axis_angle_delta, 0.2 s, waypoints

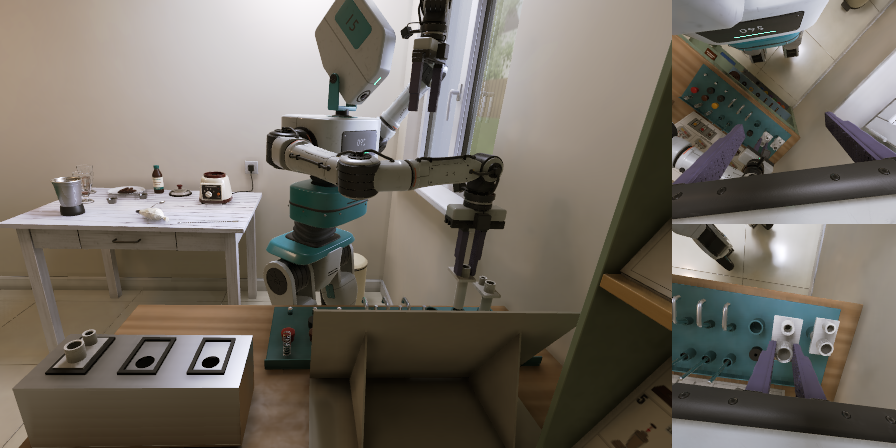R 542 -96 163, 0 0 -100, 76 65 0, 25. L 320 40 545, 0 0 -100, 0 100 0, 128. Base. Camera 720 -933 539, -54 78 -33, 81 59 5

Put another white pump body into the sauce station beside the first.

right position: -1.6 -3.2 2.6; rotation: 0.26 0.88 -0.40 0.2; gripper: 0.0
left position: 0.0 0.0 0.0
base: 0.0 0.0 0.0
